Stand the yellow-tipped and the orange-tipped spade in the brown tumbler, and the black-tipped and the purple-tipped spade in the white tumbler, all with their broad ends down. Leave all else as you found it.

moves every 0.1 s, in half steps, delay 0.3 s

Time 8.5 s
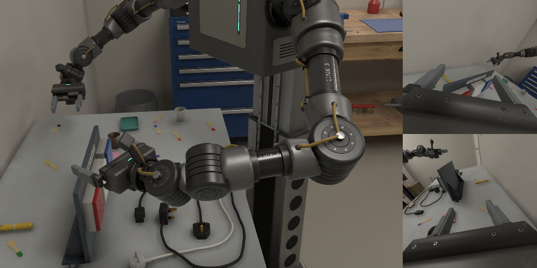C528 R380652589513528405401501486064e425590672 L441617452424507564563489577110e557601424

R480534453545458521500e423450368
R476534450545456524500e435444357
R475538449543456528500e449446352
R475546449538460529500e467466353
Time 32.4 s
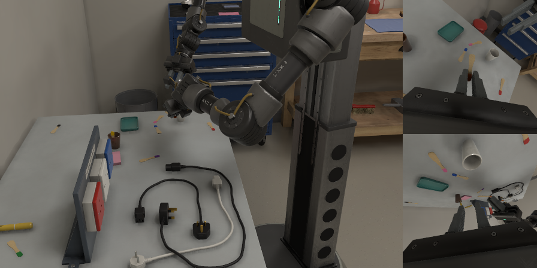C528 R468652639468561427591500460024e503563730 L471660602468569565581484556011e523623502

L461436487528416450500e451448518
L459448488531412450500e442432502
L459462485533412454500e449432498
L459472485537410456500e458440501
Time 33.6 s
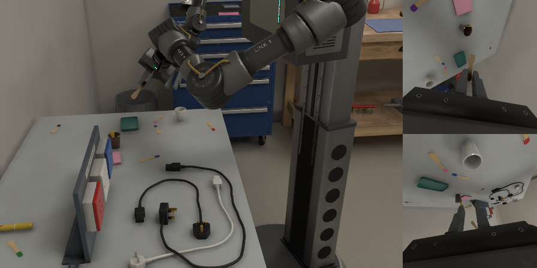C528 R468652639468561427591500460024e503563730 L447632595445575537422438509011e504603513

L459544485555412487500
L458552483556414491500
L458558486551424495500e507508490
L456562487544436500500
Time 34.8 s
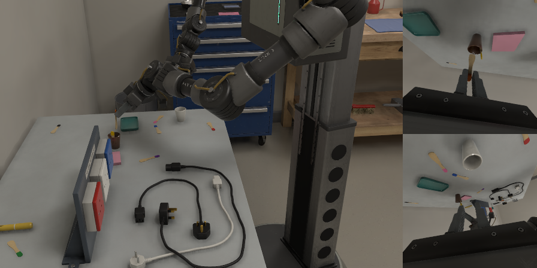C528 R468652639468561427591500460024e503563730 L425656589429569513482500402011e512614522

L483514497
L486532501
L496548501499500498500
L501554502
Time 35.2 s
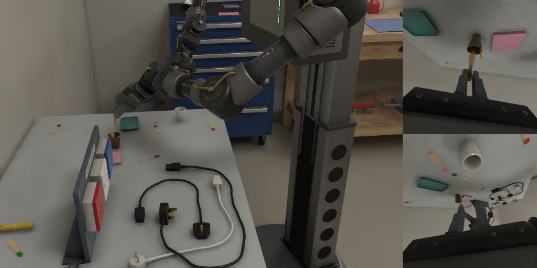C528 R468652639468561427591500460024e503563730 L424657589429569513482500402011e512614522

L501548502
L501540502
L503532500
L503518500
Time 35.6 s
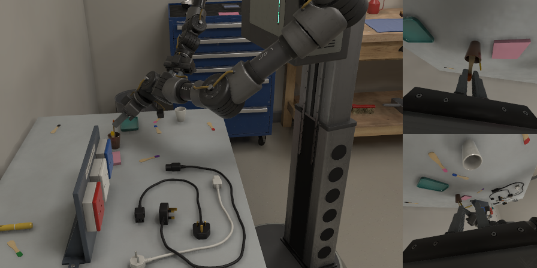C528 R468652639468561427591500460024e503563730 L422667590429570513482500402011e512614525

hold
hold
L500500500500500500513
hold
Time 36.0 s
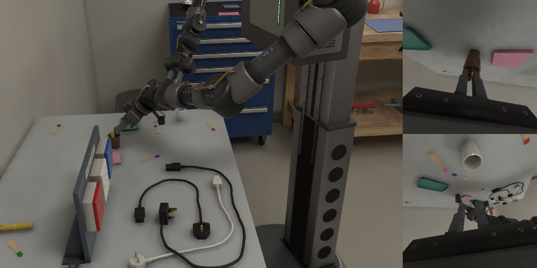C528 R468652639468561427591500460024e503563730 L423672590429570513482500402011e513615528

hold
hold
L500496500
L500484500
L502468499
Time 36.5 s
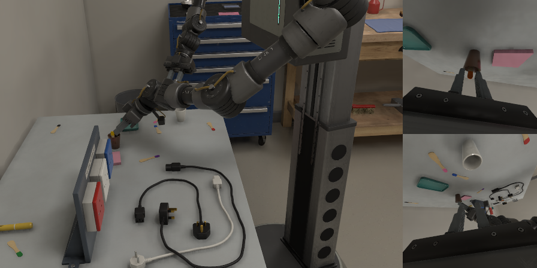C528 R468652639468561427591500460024e503563730 L422672590429570513482500402024e513615528

L504446499501500502500e494492475
L508432497501502504500
L513432498501504509500
L520444497502506513500
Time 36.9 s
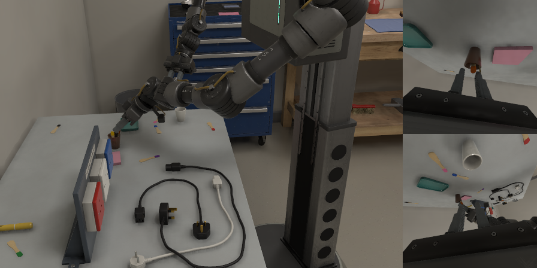C528 R468652639468561427591500460024e503563730 L423669590429570513482500402024e513615527

L520456497501506512500
L516468498500504507500
L509482499
hold
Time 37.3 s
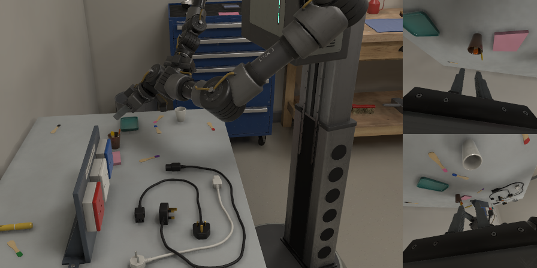C528 R468652639468561427591500460024e503563730 L425656590426565515480500402024e513615519

hold
hold
B504500499
B514500497
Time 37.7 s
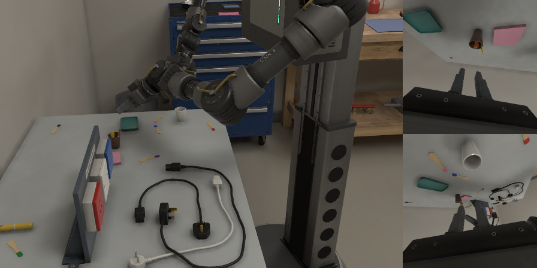C528 R468652639468561427591500460024e503563730 L427652589424563517478499402024e513615516

B528500495
B541500494
B551500492
L493504498 B557500490
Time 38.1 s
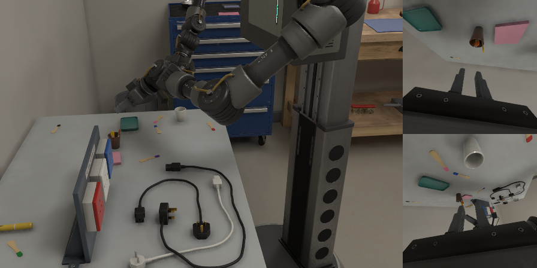C528 R466652639467561428591500459024e501563730 L425651589424563517477499403024e510615515

B558500489
B554500489
B547500490
B535500493
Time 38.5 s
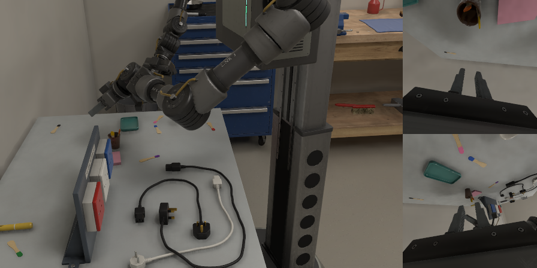C528 R444652634466561429590500456024e485563725 L402652586425563519475499403024e488615510

B522500495
hold
L508494501
hold
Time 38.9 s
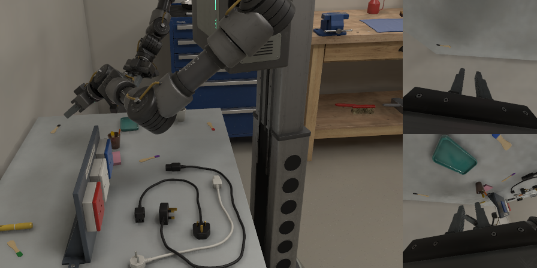C528 R427653632464561430589500454024e469563721 L384652584426563521472500404024e467615506

hold
hold
hold
hold
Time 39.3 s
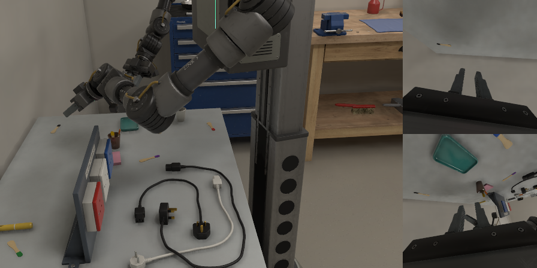C528 R428652632463561430589500454024e468563720 L385651584425563521472499404024e465615506

hold
hold
hold
hold
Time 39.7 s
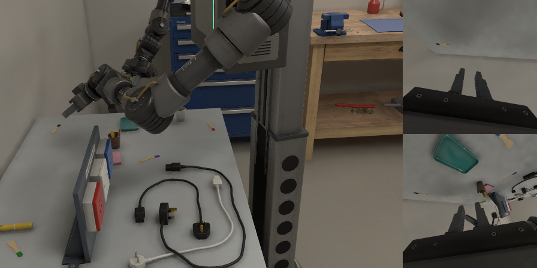C528 R427652632464561430589500454024e468563720 L384652584425563521472499404024e465615506

R484504499503494508512
R467506499506484515500
R450510499515468531500
R438512500521454546500
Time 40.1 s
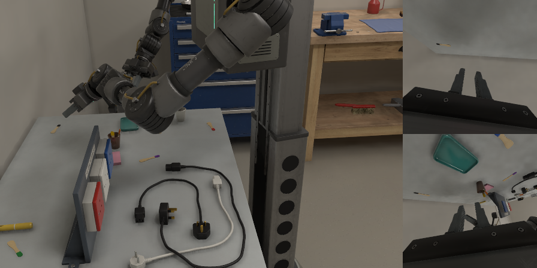C528 R427652632464561430589500454024e468563720 L384652584425563521472499404024e465615506

R430514499526444556500
R428514500528438562500
R428514500530434565500
R432514502530434565500
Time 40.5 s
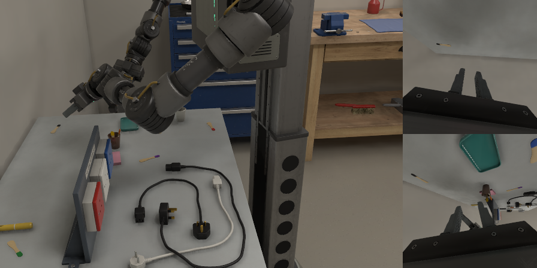C528 R417655632466560428594528479036e465566719 L384652584425563521472499404024e465615506

R434512501530434565500
R436514500530432565500
R436514500530430565500
R437514502530430562500
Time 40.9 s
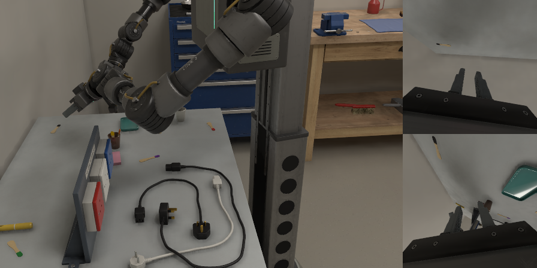C528 R402658633473562427570565529036e459572715 L384652584425563521472499404024e465615506

R437514502530430562500
R437514502530428562500e441504456
R437514502529426560500
R436514504530424558500
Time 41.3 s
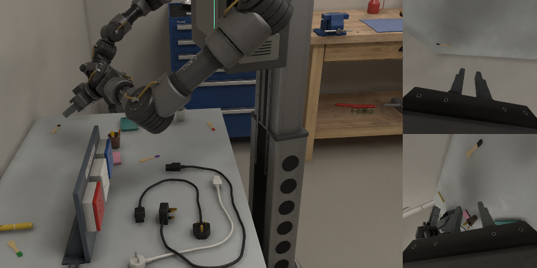C528 R389661633480567429512574566036e451577709 L384652584425563521472499404024e465615506

R436516504529422556500
R434518504529422553500
R434522501528422552500
R434528498528420549500
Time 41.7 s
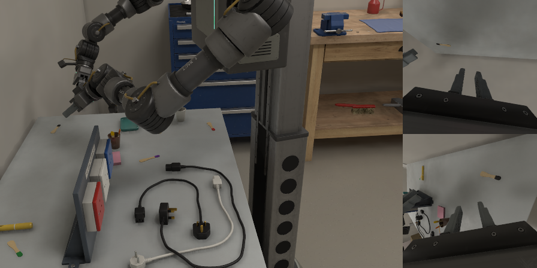C528 R376664634487575435448550569036e438578699 L384652584425563521472499404024e465615506

R442540498525428541500
R449550495521442532500
R466554490514464519500
R482550489507482510500
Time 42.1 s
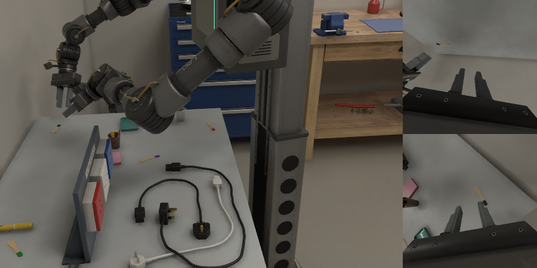C528 R362669635493583445406514532036e424577683 L384652584425563521472499404024e465615506

R494538492
R499524496
hold
hold
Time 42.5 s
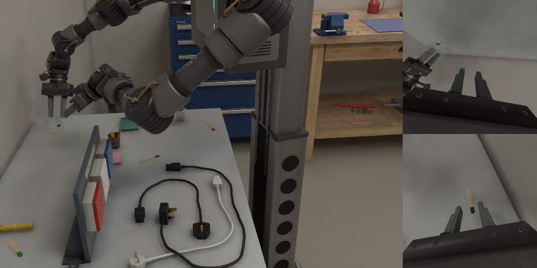C528 R356679633495587450401500510036e416582665 L384652584425563521472499404024e465615506

R500500500
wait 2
R500512500500500500496
R500522500
R502526499500500500496
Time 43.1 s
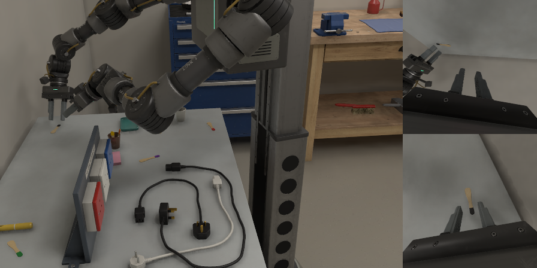C528 R356681633495587450401500510036e416584663 L384652584425563521472499404024e465615506

R502524499
R500518500500500500496
R499512498
R500506500501500502496
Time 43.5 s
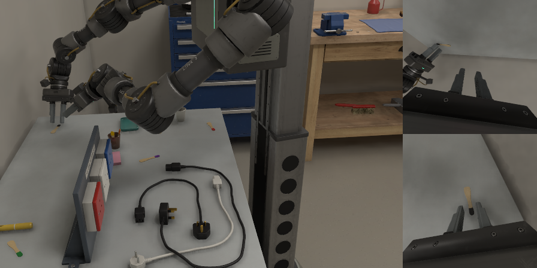C528 R356684633495587450401500510028e416588659 L384652584425563521472499404024e465615506

hold
hold
R502504499499500498496
hold
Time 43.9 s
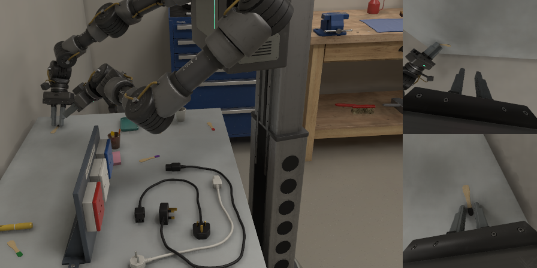C528 R355687633495587450401500510020e416590656 L384652584425563521472499404024e465615506

R500504500500500500496
hold
R500504500500500500497
hold
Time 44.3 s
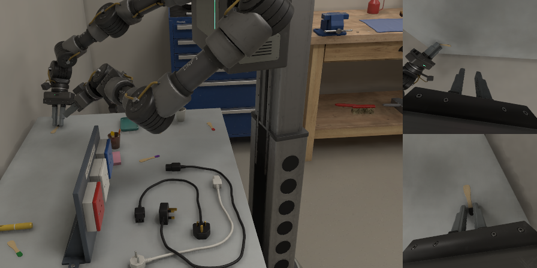C528 R356687633495586450401500510016e416591656 L384651584425563521472499404024e465615506

R500504500503500500497
hold
hold
hold
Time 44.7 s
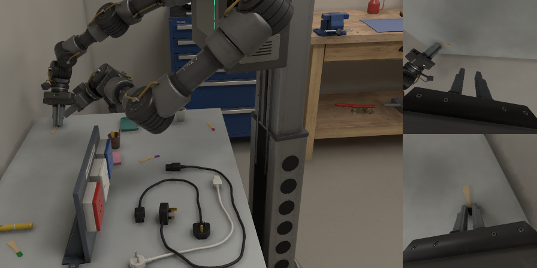C528 R356687633495586450401500511012e416591656 L384652584425563521472499404024e465615506

R506484501500500500500
R514462502499502498500
R539442506494514492500
R568436508489528485500
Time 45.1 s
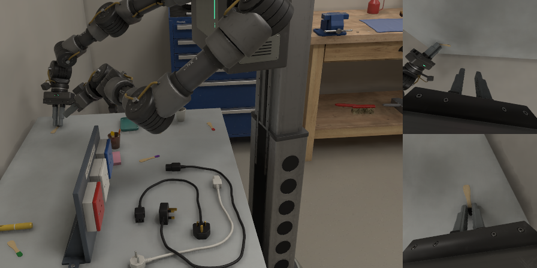C528 R356687633495587451401500510011e416590657 L384652584425563521472499404024e465615506

R593440512485544479500
R604450511482556471500
R608462513478564464500
R607470511475568459500
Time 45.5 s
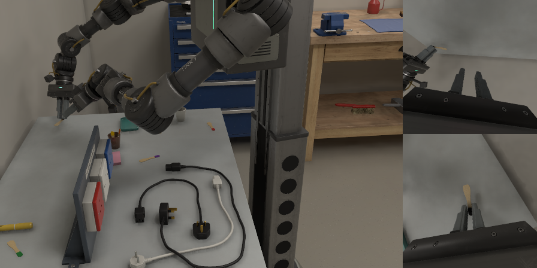C528 R363678633494585448402505520011e421581676 L384652584425563521472499404024e465615506

R607476511474568457500
R606478509473568456500
R604478511473568456500
R603478512473568453500
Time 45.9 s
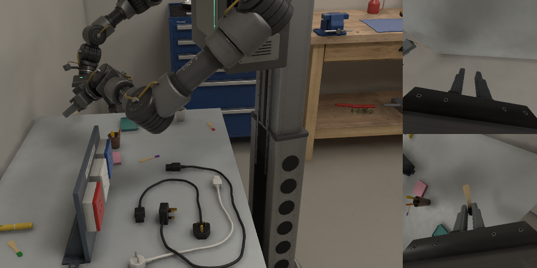C528 R385669635488579440423531556011e439578700 L384652584425563521472499404024e465615506

R603480512472566451500
R603480512471566450500
R601480513472564448500
R601480513471564447500
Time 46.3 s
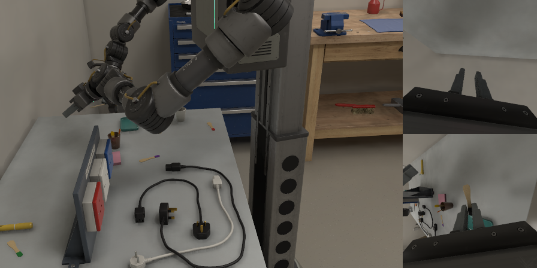C528 R406665637481572433471560574011e456572713 L384652584425563521472499404024e465615506

R600480511469562448500
R603480512469562448500
R601482513471560447500
R601482513470560445500
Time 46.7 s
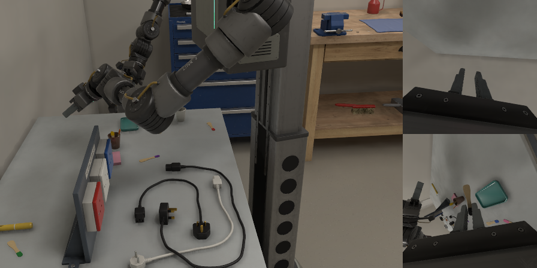C528 R427661639474566430528575560011e467564720 L384652584425563521472499404024e465615506

R601482513468560446500
R605482515469558448500
R604484513469556448500
R605484512469556448500
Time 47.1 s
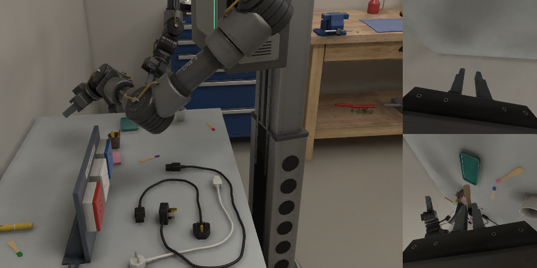C528 R447657642467562429574564521011e472559722 L384652584425563521472499404024e465615506

R597492511472552451500
R586498506474548454500
R563512498480536465500
R541522495486524478500
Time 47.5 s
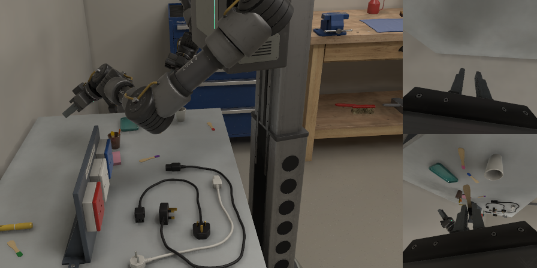C528 R469653645460560431591531475011e475561723 L384652584425563521472499404024e465615506

R517524493492512489500
R502518493
hold
hold
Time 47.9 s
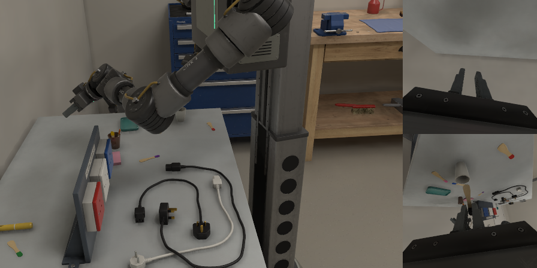C528 R482655645457560433585503448011e479571722 L384652584425563521472499404024e465615506

R500500500
hold
hold
R490500493
R478500487
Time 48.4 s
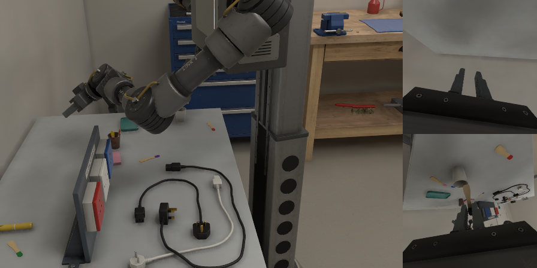C528 R483657644457560433584500446011e479574722 L384652584425563521472499404024e465615506

R469506481
R466518480
R477536485
R488550494e492542486
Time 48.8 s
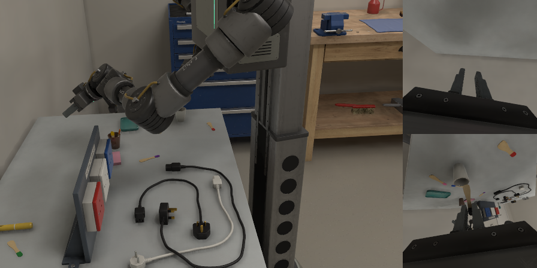C528 R480657643457560433584500446011e479573722 L384652584425563521472499404024e465615506

R499552498
R499548498
R500538497
R500528497
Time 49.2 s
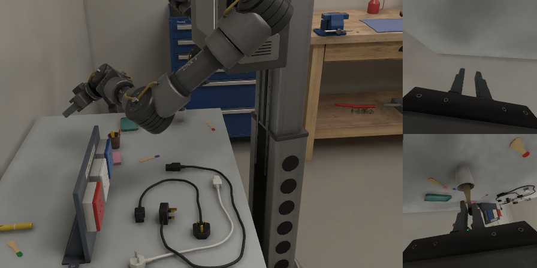C528 R475665640457560433584500446011e477578720 L384652584425563521472499404024e465615506

R500516500
R500506500
hold
hold
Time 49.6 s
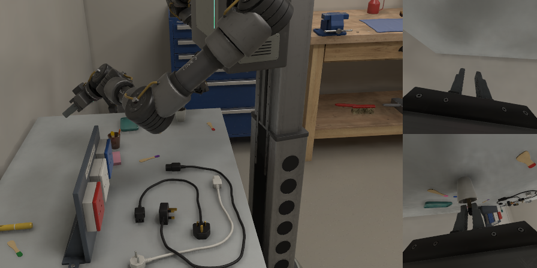C528 R475672640457560433584500446011e477585718 L384652584425563521472499404024e465615506

R500500500500502500513
hold
R502500499500500500500
hold
hold
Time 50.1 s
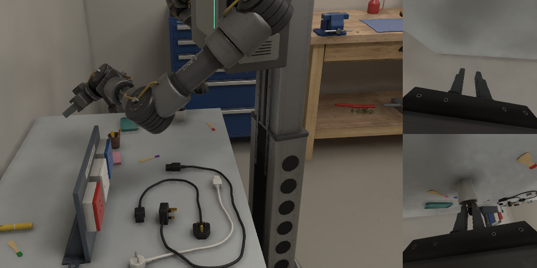C528 R475673640456560433584500446018e477586717 L384652584425563521472499404024e465615506

hold
R496478495
R489458485499502498512
R469450458495508494500
R451454429491516487500
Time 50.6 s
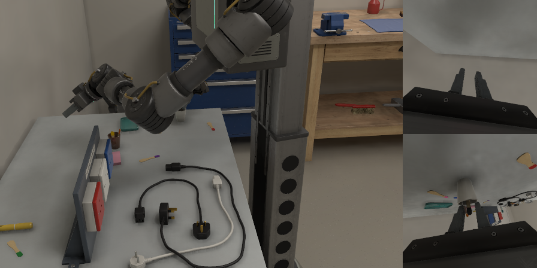C528 R475673640456560433584500446024e477586717 L384652584425563521472499404024e465615506

R437466410482528476500
R436480403476538463500
R436492403470548455500
R439500403466554453500e471586447
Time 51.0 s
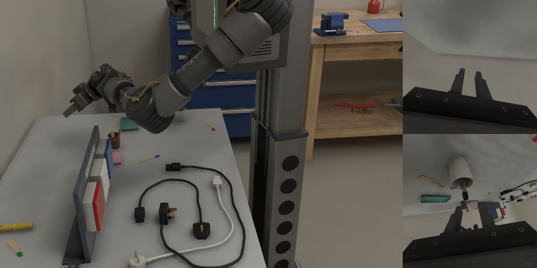C528 R469664632455560434581495441036e475583718 L384652584425563521472499404024e465615506

R447504407465558452500e474590437
R455504411462560448500e478590429
R463504418458564446500e487586428
R467506425457566445500e493584423
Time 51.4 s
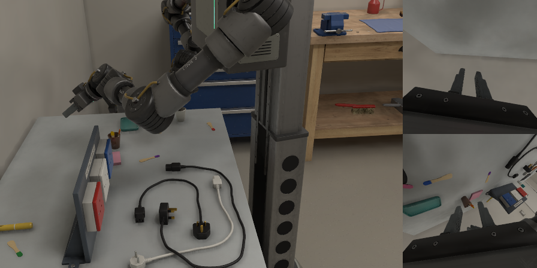C528 R456662613451560436552461424036e470596711 L384652584425563521472499404024e465615506

R474506430456570443500e503582419
R482506434454570444500e515578415
R491506440453572445500
R497506445453574445500e566580417
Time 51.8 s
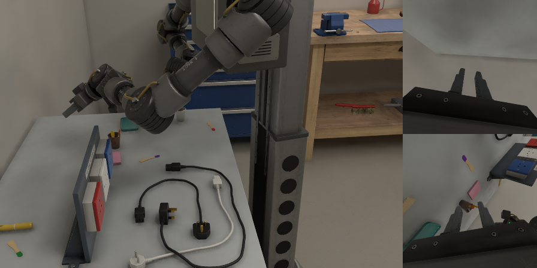C528 R447663596446561441496429430036e467614696 L384652584425563521472499404024e465615506

R505508449453576445500e614582419
R511508457454576447500e656576416
R520508466453578450500e678562402
R526510471453580450500e683544388
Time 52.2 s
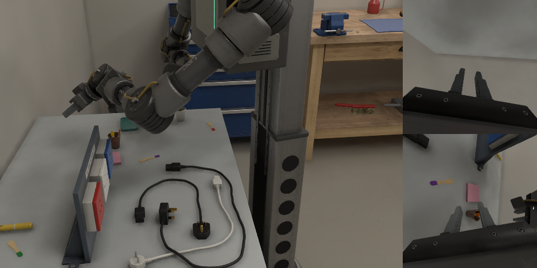C528 R444664583443564449440425473036e473630679 L384652584425563521472499404024e465615506

R535514477455580451500e680520383
R541520482456580453500e663498391
R543532488461576460500
R539542489466566468500
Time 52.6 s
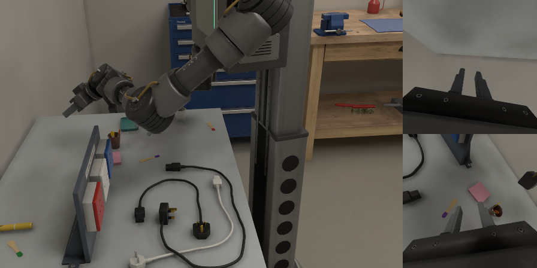C528 R448666575442570458419454536036e505643659 L384652584425563521472499404024e465615506

R523550491477542479500
R507550492490520490500
R498538497498508497500
R498524497499502498500
